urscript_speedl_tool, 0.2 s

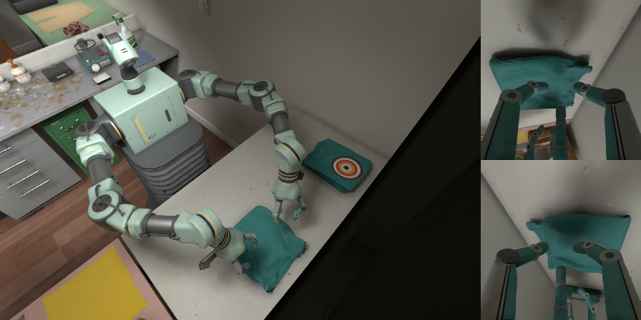R -28 785 247, 39 92 2, -9 2 100, 45, tips 0 -31 147, 26 15 147, -26 15 147. L 104 783 372, -4 92 -40, 99 -2 -15, 45, tips 0 31 147, 26 -15 147, -26 -15 147. Base. Camera 901, -4 78 62, 100 6 0

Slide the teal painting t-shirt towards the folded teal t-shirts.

speedl(in_tool([0.035, 0.074, -0.030, 0.07, 0.17, -0.42]), a=5) # right
rq_move(171) # right
set_thumb([0.000, -0.005, 0.000]) # right
set_index([0.003, 0.005, 0.000]) # right
set_middle([0.000, 0.000, 0.000]) # right
speedl(in_tool([0.034, -0.075, -0.030, -0.04, 0.18, 0.39]), a=5) # left
rq_move(171) # left
set_thumb([0.000, 0.000, 0.000]) # left
set_index([0.000, 0.000, 0.000]) # left
set_middle([-0.005, -0.002, 0.000]) # left
set_base([0.000, 0.000, 0.00])
